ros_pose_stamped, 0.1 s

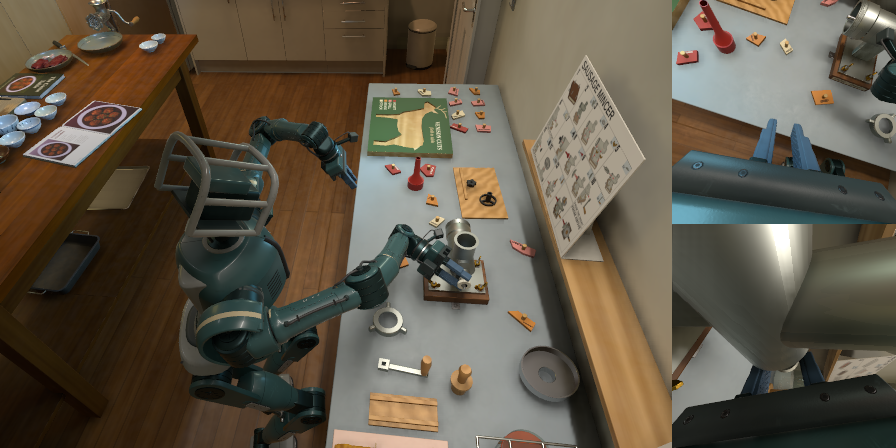R 636 -73 141, 67 -70 -22, 26 -6 96, 34. L 388 291 230, 49 -7 -87, -13 -99 0, 21. Base. Camera 246 -717 1118, 5 68 -73, 99 -13 -5
right_pose: {position: {x: 0.6357, y: -0.0727, z: 0.1409}, orientation: {x: 0.702, y: 0.344, z: 0.188, w: 0.594}}
right_gripper: {position: 0.0340}
left_pose: {position: {x: 0.3884, y: 0.2911, z: 0.2300}, orientation: {x: 0.964, y: -0.062, z: 0.257, w: 0.018}}
left_gripper: {position: 0.0214}
base: {forward: 0.0000, left: 0.0000, turn_left: 0.000}

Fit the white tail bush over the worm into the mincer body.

right_pose: {position: {x: 0.6349, y: -0.0716, z: 0.1408}, orientation: {x: 0.702, y: 0.345, z: 0.189, w: 0.594}}
right_gripper: {position: 0.0276}
left_pose: {position: {x: 0.3883, y: 0.2910, z: 0.2300}, orientation: {x: 0.964, y: -0.062, z: 0.257, w: 0.018}}
base: {forward: 0.0000, left: 0.0001, turn_left: 0.000}
